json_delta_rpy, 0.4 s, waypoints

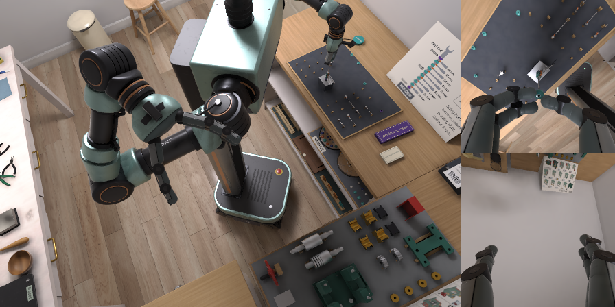R 102 -430 1647, 79 -46 -39, 52 85 5, 126, tips 0 -75 146, 12 74 147, -12 74 147. L 301 398 1012, 0 0 -100, -17 -98 0, 4, tips 0 12 130, 12 -11 131, -12 -7 130. Base. Camera 262 -595 2130, -22 37 -90, 96 26 -12

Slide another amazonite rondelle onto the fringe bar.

{"right": {"position": {"x": -0.1, "y": -0.2, "z": 0.0}}, "left": {"position": {"x": -0.4, "y": 1.4, "z": -21.0}, "rotation": {"roll": 5.3, "pitch": 6.7, "yaw": 0.3}, "grip": 0.01, "thumb": {"thumb_x": 0.0, "thumb_y": -1.8, "thumb_z": -1.0}, "index": {"index_x": 0.0, "index_y": 2.7, "index_z": -1.5}, "middle": {"middle_x": 0.0, "middle_y": 0.1, "middle_z": 0.1}}, "base": {"forward": -0.1, "left": 0.0, "turn_left": 0.0}}
